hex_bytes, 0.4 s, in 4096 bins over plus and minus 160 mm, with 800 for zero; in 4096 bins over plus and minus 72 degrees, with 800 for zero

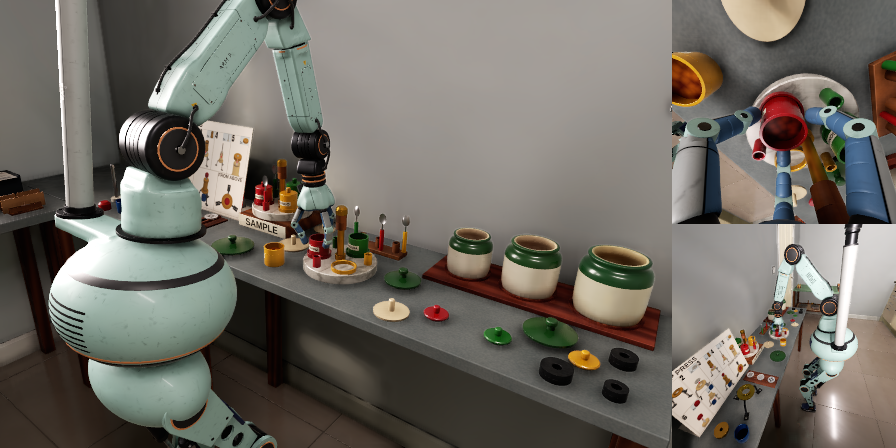R -32 489 1164, 9 100 0, 99 -9 -3, 57, tips 0 -38 146, 31 18 146, -32 18 147. Base. Camera 1322, 1 36 93, 100 -2 0

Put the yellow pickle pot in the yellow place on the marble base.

808863407800800800865800800800800800800800800800800800800
